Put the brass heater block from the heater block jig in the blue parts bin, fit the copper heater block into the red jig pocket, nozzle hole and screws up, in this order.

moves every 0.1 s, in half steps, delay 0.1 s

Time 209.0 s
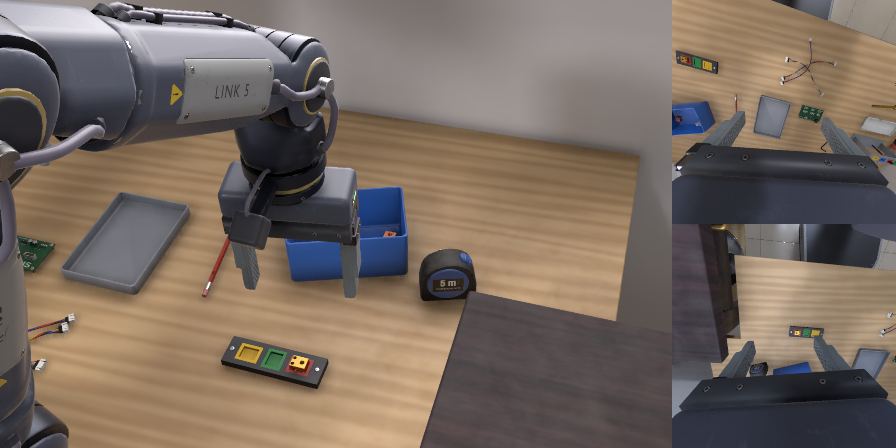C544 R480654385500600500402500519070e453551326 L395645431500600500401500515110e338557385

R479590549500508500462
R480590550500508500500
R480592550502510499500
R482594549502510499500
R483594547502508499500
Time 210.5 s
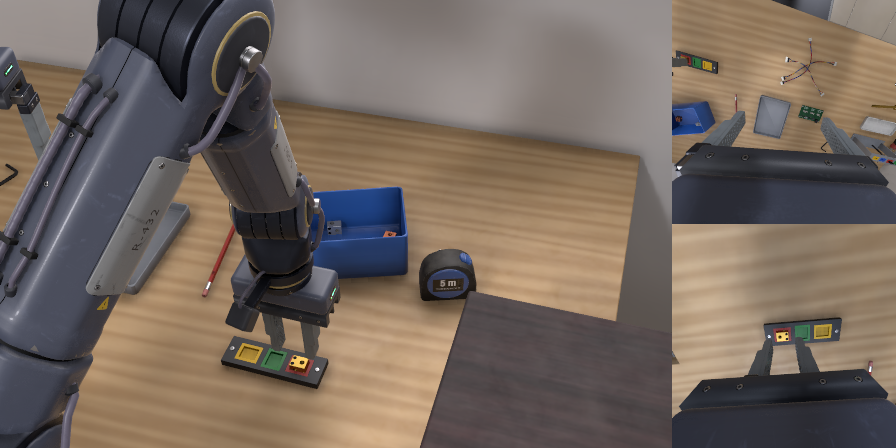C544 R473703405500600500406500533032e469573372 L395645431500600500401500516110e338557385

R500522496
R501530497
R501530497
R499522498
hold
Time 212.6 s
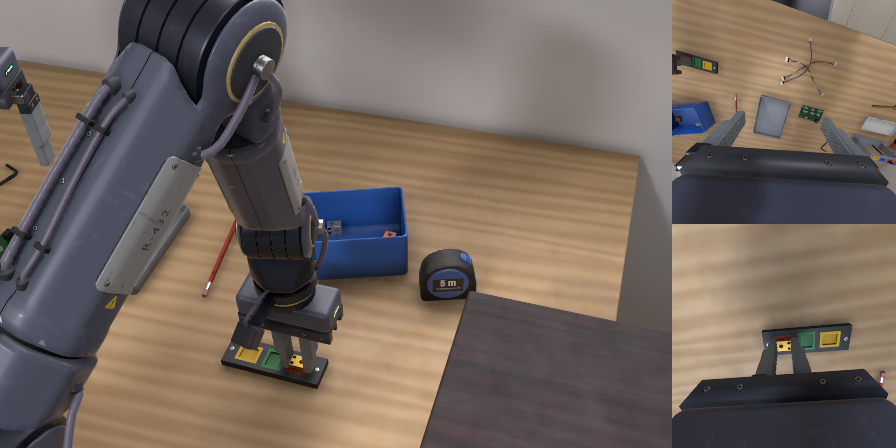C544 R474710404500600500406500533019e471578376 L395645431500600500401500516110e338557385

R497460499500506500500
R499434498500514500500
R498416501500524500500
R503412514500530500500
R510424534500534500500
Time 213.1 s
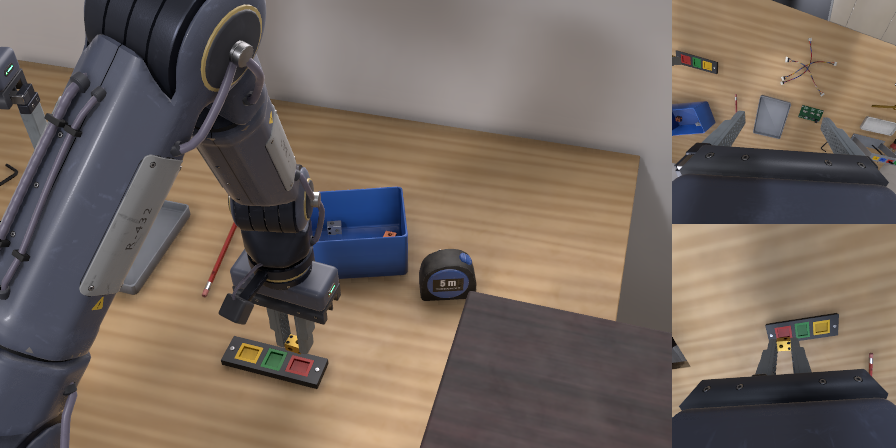C544 R474697404500600500410500543019e467569368 L395645431500600500401500516110e338557385

R519452563500536500500 L499500498
R528484585500534500500
R533500599500534500500
R534500600502534499500
R533500599502534499500
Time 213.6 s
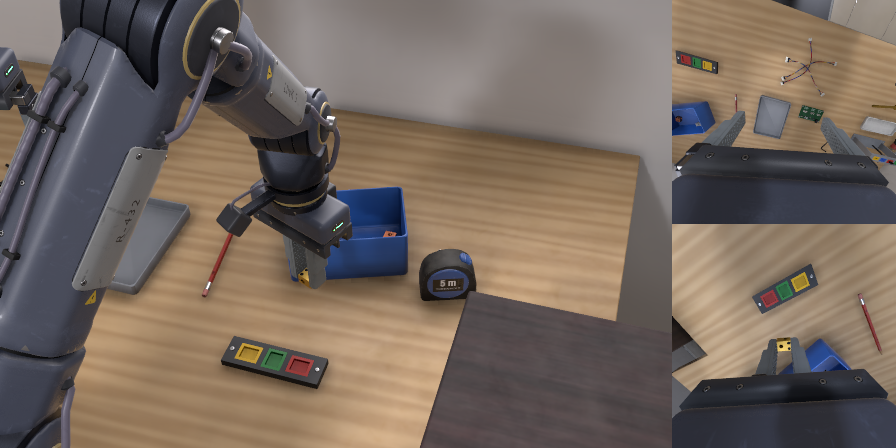C544 R479687422500600500427500568019e465570372 L395645431500600500401500516110e338557385

R533500599502532499500e504556560
R532500597500532500500e503562558
R530500589502530499500e501564555
R522500568502522499500
R515498547502516499500
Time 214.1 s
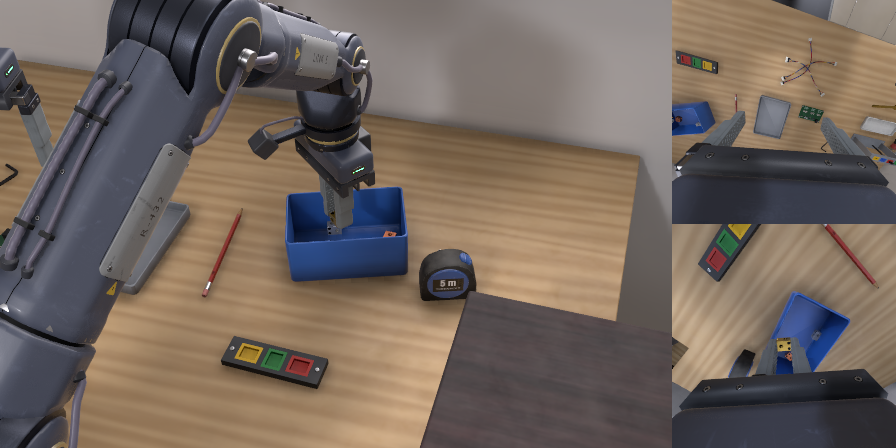C544 R489688449500600500452500588019e465587389 L395645431500600500401500516110e338557385

R507498524
hold
hold
hold
R499502498499508498500
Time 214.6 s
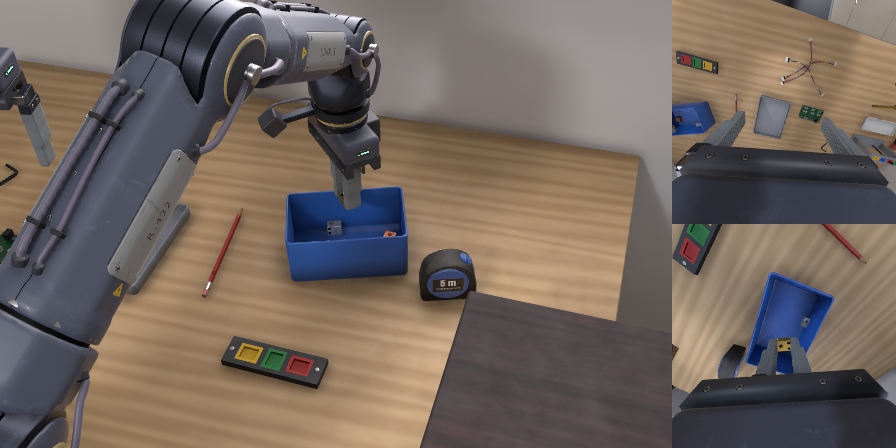C544 R490688454500600500456500590019e465589391 L395645431500600500401500516110e338557385

R499510498499514498500
R499518498500524500500
R501524497500530500500
R499528498500536500500
R499530498502536499500
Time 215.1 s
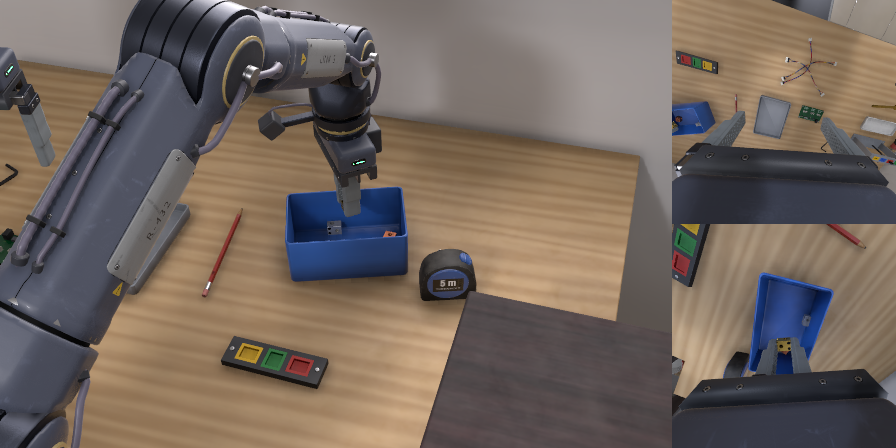C544 R491692454500600500474500597019e464592393 L395645431500600500401500516110e338557385

R499530498502538499500
R499530498500538500500
R499528498500536500500
R499526498500532500500
R499536498502522499500
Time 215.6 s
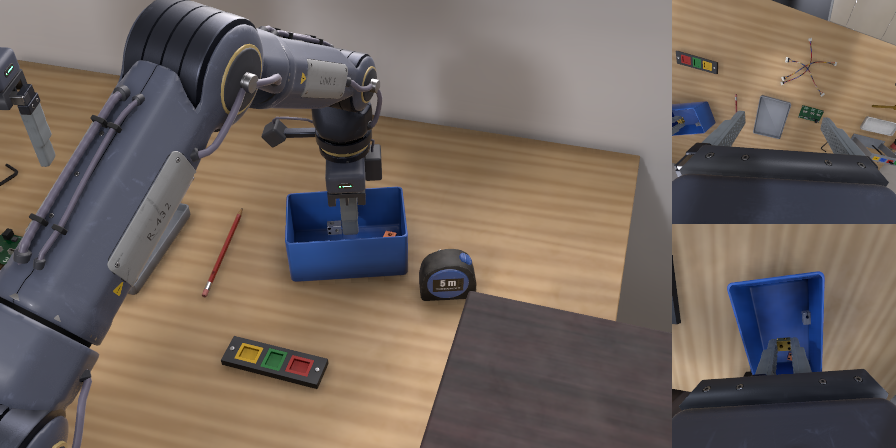C544 R491700454500600500504500600019e463596396 L395645431500600500401500516110e338557385

R499546498
R499540498
R499526498500500500510
R497512499500500500509
hold
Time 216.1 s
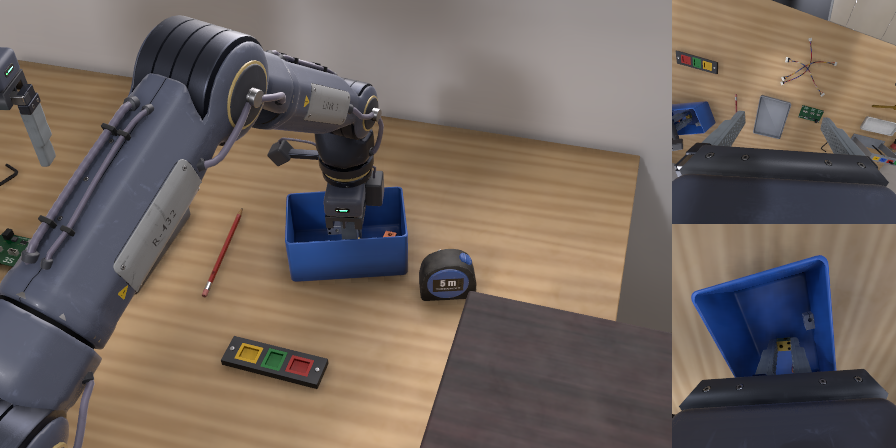C544 R491710454500600500514500599019e463602398 L395645431500600500401500516110e338557385

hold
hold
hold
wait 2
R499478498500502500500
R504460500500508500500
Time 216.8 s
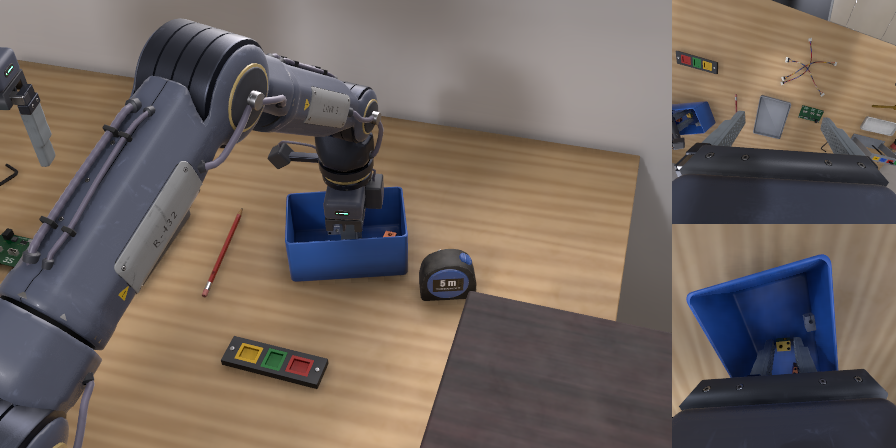C544 R491709454500600500514500599028e463601398 L395645431500600500401500516110e338557385

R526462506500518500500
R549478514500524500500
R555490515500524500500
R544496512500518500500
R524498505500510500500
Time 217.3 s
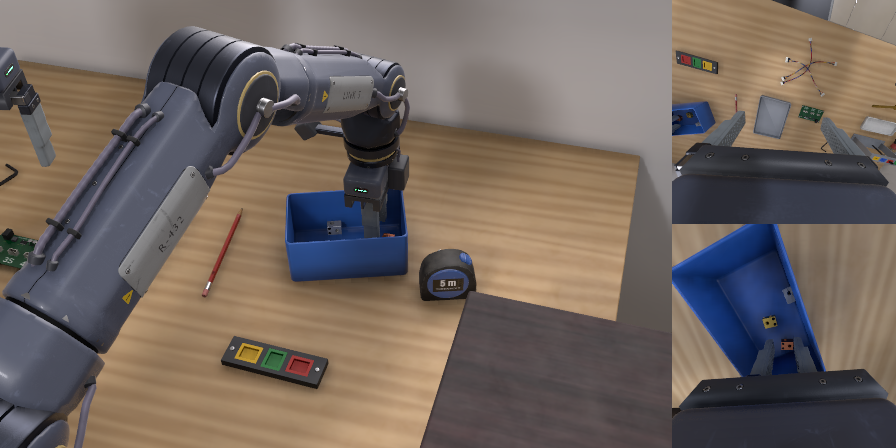C544 R500704457500600500530500595028e465604398 L395645431500600500401500516110e338557385

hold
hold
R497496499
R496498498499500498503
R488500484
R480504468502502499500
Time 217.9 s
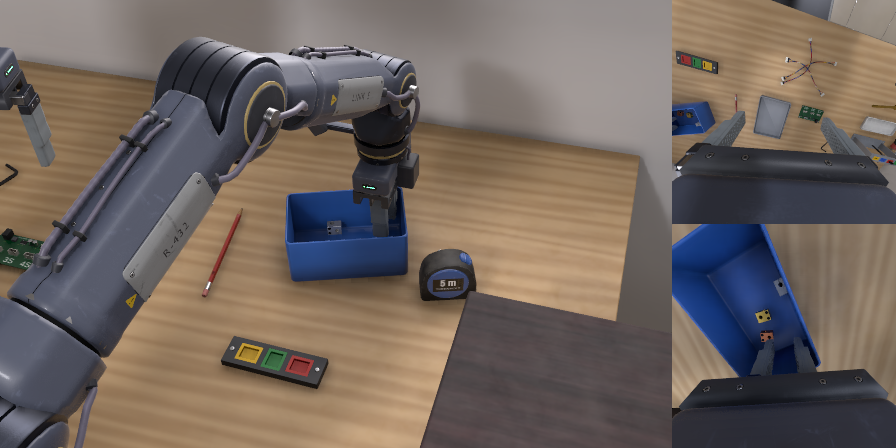C544 R502704457500600500533500595028e467607398 L395645431500600500401500516110e338557385

R480510468502504499500
R485518478
R492526491
R497526495
R496516498
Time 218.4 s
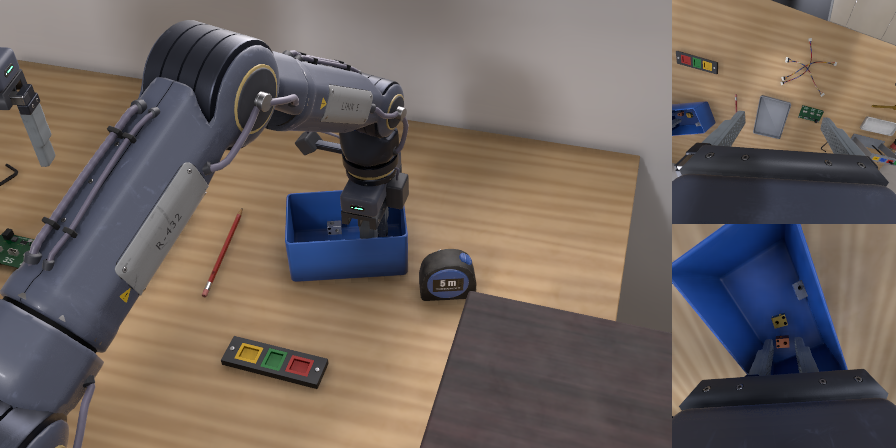C544 R499708451501600500534500594031e466602397 L395645431500600500401500516110e338557385

hold
hold
R499498498500500500469
hold
hold
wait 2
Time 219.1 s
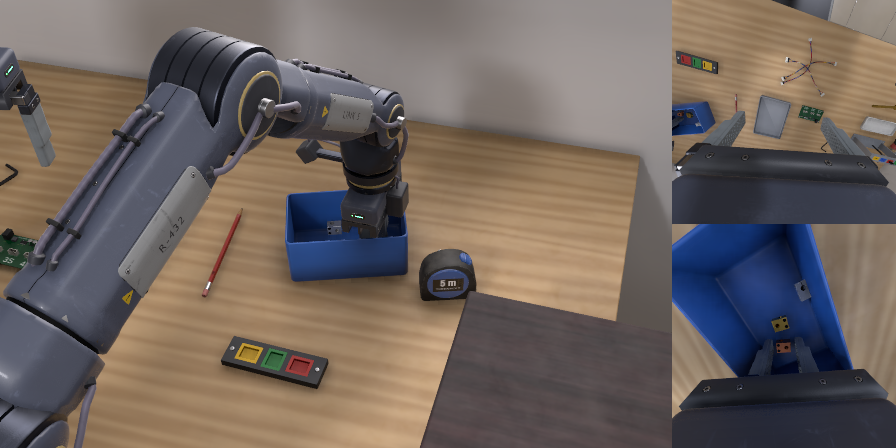C544 R499710451500600500534500594025e466604398 L395645431500600500401500516110e338557385

hold
hold
hold
R497478499
R498454501
R498426501
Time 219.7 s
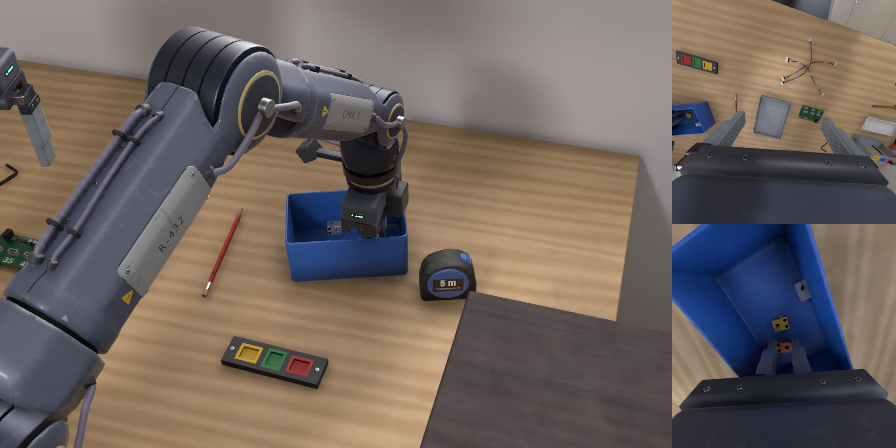C544 R499709451500600500534500594019e466603397 L395645431500600500401500516110e338557385

R497410499500494500500
R495414496502482499500
R491430489503468498500
R485456474503462498500
R480474461503460498500
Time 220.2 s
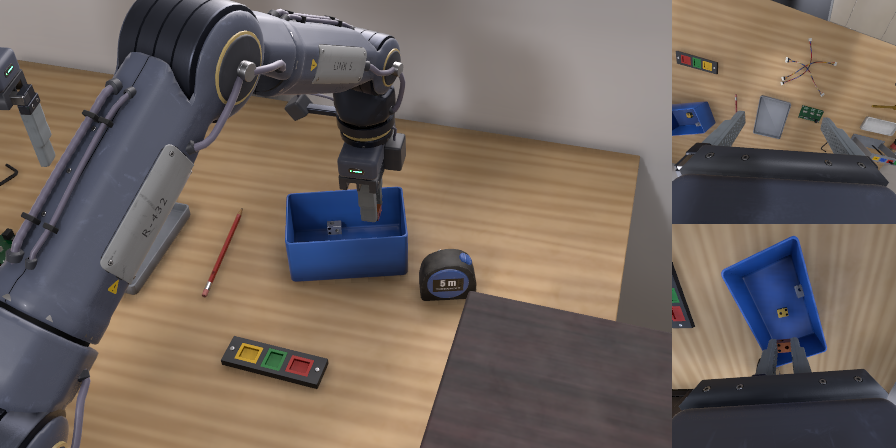C544 R498690451501600502522498597019e464590392 L395645431500600500401500516110e338557385

R471488450503460498500
R468494443503462498500
R466498436503460498500
R467498438503460498500
R467498438502462499500
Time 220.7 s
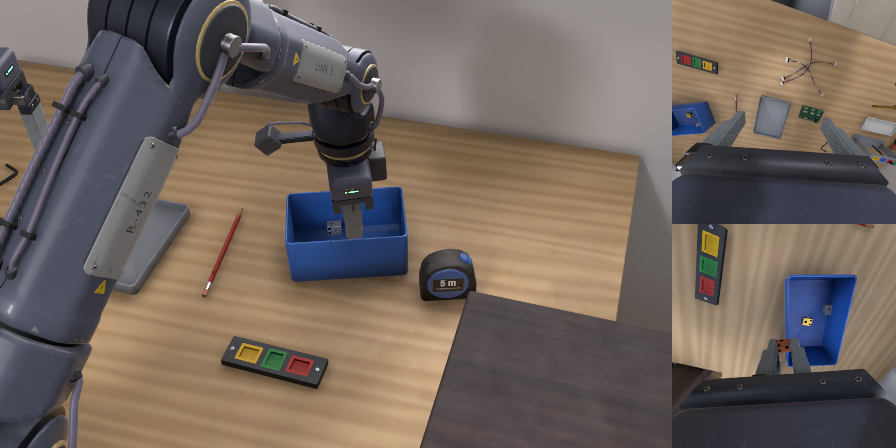C544 R491687438502600506486495599019e464577381 L395645431500600500401500516110e338557385

R467498438502462499500
R467498438503460498500
R467498438503462498500
R466498436503460498500
R466498439503460498500
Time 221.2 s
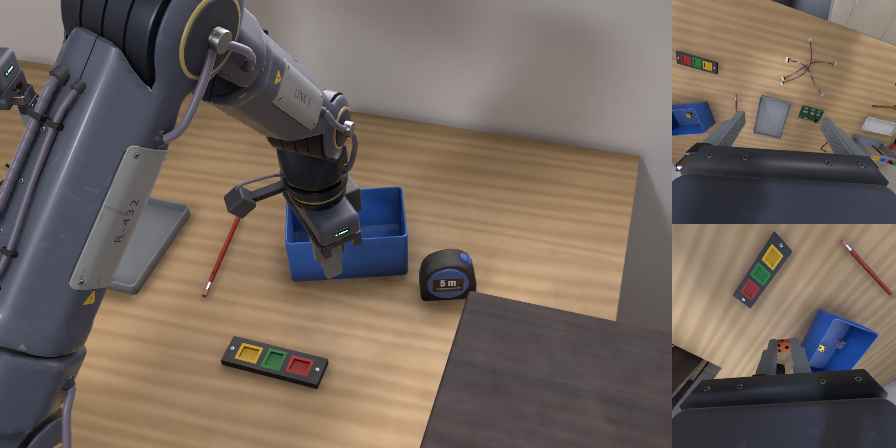C544 R483687422501600509453492588019e465568369 L395645431500600500401500516110e338557385

R470500443503462498500
R470504448503462498500
R474514455503462498500
R477524460503460498500
R484538472502462499500
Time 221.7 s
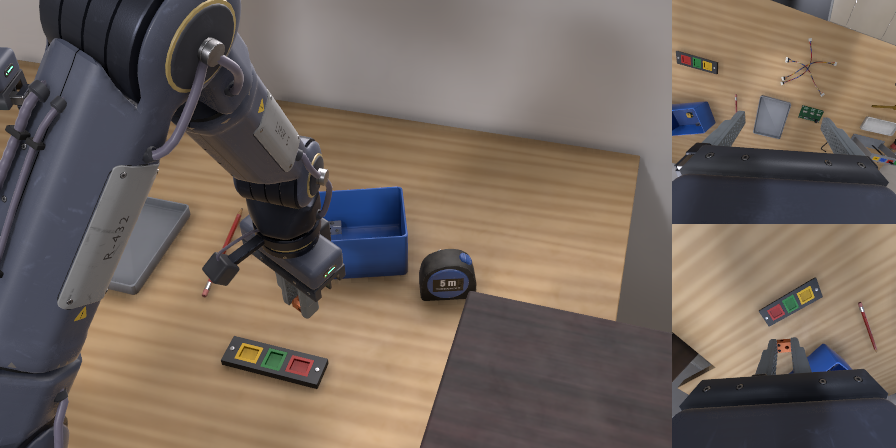C544 R476688408499599513425491565019e466564360 L395645431500600500401500516110e338557385

R490550483502462499500
R492556491503464498500
R495554496504468500500
R496546498503478498500
R499536498502490499500
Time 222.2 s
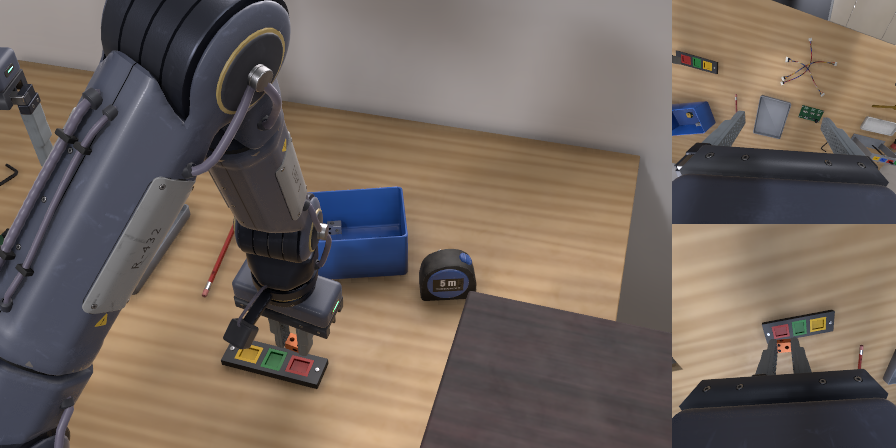C544 R473703404495599514407490535019e475573366 L395645431500600500401500516110e338557385

R497518499
hold
hold
hold
R501502497
R501508497
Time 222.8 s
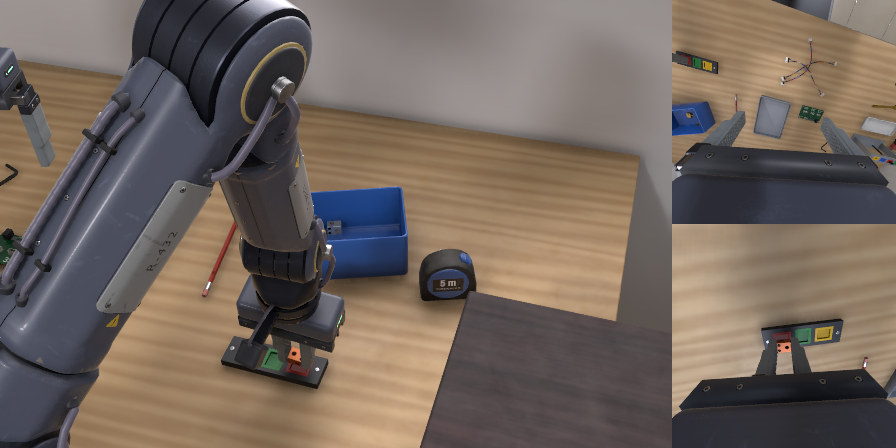C544 R473706404495599515406490533019e475575367 L395645431500600500401500516110e338557385

R501510497
R500508500
R499504498
hold
R500500496499498498500
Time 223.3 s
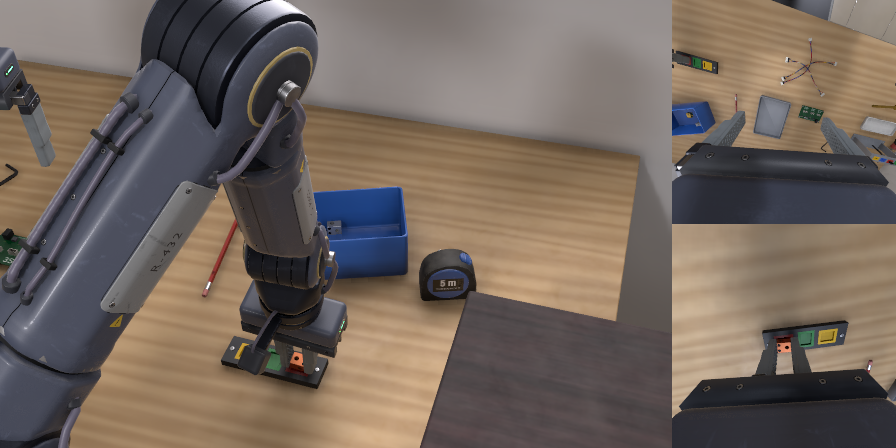C544 R474709404495599515406490533019e476577369 L395645431500600500401500516110e338557385

R500500496495498498500
R501500497488500495500
R499500498484502493500
R500502500484500493500e477502532
R500502500485500494500
